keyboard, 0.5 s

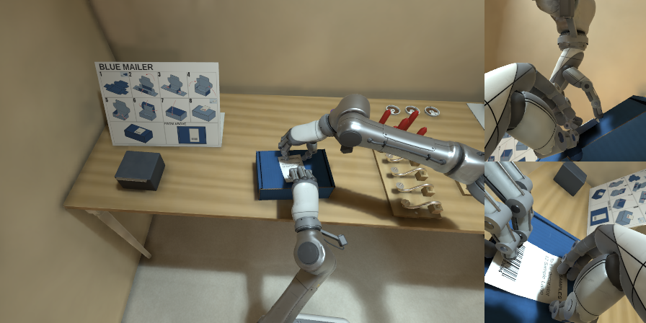R 167 651 493, -2 100 6, -99 -2 17, 38, tips 14 23 134, 25 78 136, 6 78 135, -12 79 132. L 166 636 396, -3 58 82, 3 82 -57, 15, tips 16 -35 134, 24 -66 135, 7 -66 135, -11 -67 131. Base. Camera 743, -1 81 59, 100 1 0

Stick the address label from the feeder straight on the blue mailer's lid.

R> z4 L> d1 f4 w9 q4
